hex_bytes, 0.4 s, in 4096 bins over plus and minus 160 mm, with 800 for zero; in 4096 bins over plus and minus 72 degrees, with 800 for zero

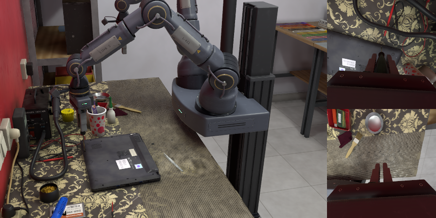R -186 515 1837, 0 100 0, -24 0 97, 8. L -285 622 1242, 0 100 0, -46 0 89, 26. Base. Camera 747, 0 41 91, 100 -1 0

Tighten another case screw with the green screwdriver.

800800800800800800EB77EC81680D7FE805D53FFF800800800
